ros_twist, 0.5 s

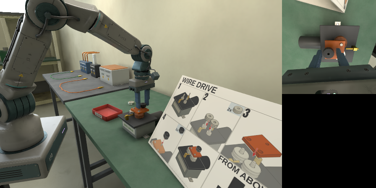R 552 37 972, 0 0 -100, -86 -51 0, 40. Camera 419 -656 1256, 17 93 -32, 98 -19 -2

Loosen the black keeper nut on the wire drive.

twist: {linear: {x: 0.001, y: 0.000, z: -0.001}, angular: {x: 0.00, y: 0.00, z: -2.02}}
gripper: {position: 0.040}
